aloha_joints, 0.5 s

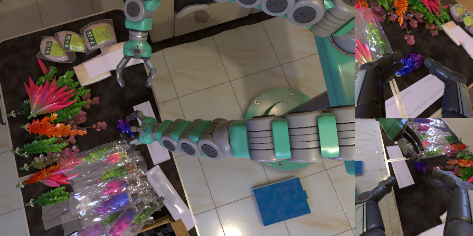R joints -19 25 22 6 43 29 -30, 846 -118 154, 21 77 -60, 97 -10 21, 72, tips 0 -45 146, 12 44 147, -12 44 147. L joints -22 20 12 19 -54 -4 129, 895 23 84, 72 -30 -62, -28 -95 13, 41, tips 0 29 145, 12 -29 146, -12 -29 146. Camera 736 205 1028, -2 -20 -98, -99 11 0
[-0.377, 0.355, 0.215, 0.337, -0.945, -0.072, 2.258, 0.33, 0.000, 0.029, 0.145, 0.012, -0.029, 0.146, -0.012, -0.029, 0.146, -0.324, 0.444, 0.380, 0.099, 0.746, 0.510, -0.517, 0.57, 0.000, -0.045, 0.146, 0.012, 0.044, 0.147, -0.012, 0.044, 0.147]

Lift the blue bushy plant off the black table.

[-0.199, 0.401, 0.011, 0.284, -1.089, -0.062, 2.713, 0.32, 0.000, 0.029, 0.146, 0.012, -0.028, 0.147, -0.012, -0.028, 0.147, -0.323, 0.445, 0.380, 0.098, 0.748, 0.511, -0.516, 0.57, 0.000, -0.045, 0.146, 0.012, 0.044, 0.147, -0.012, 0.044, 0.147]
